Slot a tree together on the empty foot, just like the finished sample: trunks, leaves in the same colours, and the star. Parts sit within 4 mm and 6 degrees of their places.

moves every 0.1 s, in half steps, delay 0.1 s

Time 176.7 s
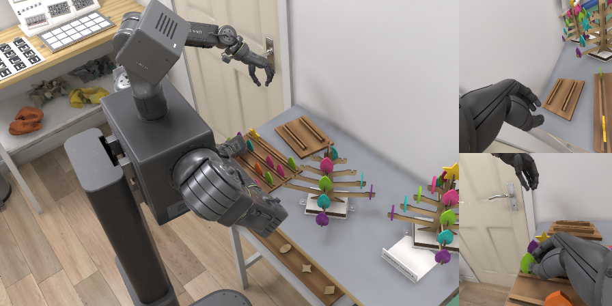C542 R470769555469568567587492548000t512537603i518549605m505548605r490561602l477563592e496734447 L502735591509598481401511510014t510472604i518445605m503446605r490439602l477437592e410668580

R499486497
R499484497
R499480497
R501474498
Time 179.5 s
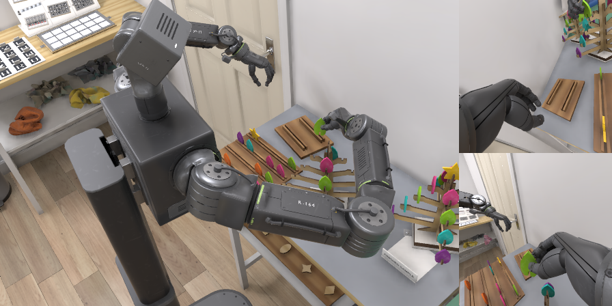C542 R545720507434567534540493591000t513537603i518550605m505548605r490561602l477563592e545693398 L502735590509598481401511510014t510472604i518445605m503446605r490439602l477437592e410668580

R523552483
R510544489
R504528493
hold
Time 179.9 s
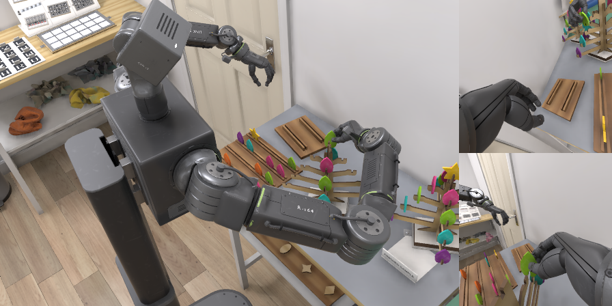C542 R549728504434567533538492592000t513537603i518550605m505548605r490561602l477563592e544696398 L502735591509598481401511510014t510472604i518445605m503446605r490439602l477437592e410668580

hold
hold
hold
R497500496508498498500
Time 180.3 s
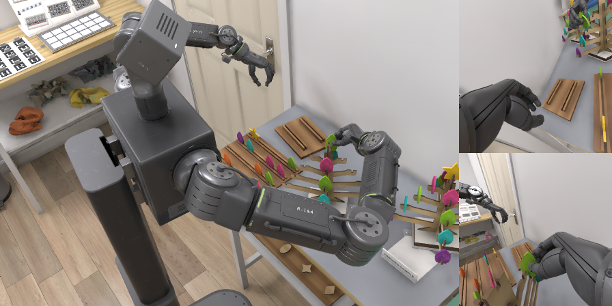C542 R550730504434568533538492592000t513537603i518550605m505548605r490561602l477563592e543697398 L502735591509598481401511510014t510472604i518445605m503446605r490439602l477437592e410668580

R496502495515498492500
R495504493522498489500
R495504493524498488500
R497502494518498491500
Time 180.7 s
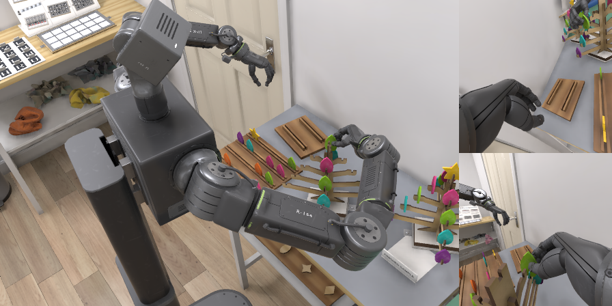C542 R549730504436567538537484592000t513537603i518550605m505548605r490561602l477563592e542700397 L502735591509598481401511510014t510472604i518445605m503446605r490439602l477437592e410668580

R497502496
R497504496e499504502
R498510499e500502504
R499516497e499506506
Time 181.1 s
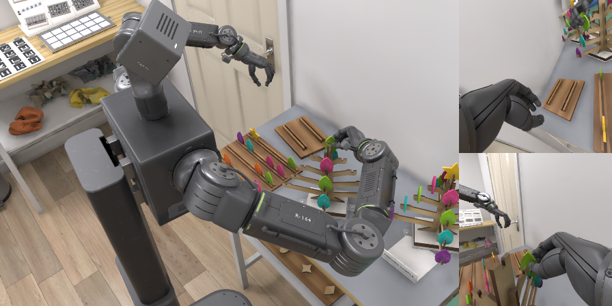C542 R549731504438567541535477591000t513537603i518550605m505548605r490561602l477563592e541702396 L502735591509598481401511510014t510472604i518445605m503446605r490439602l477437592e410668580

R499518497e496510507
R499520497e496512507
R499520497e496512507
R499518497e496510507
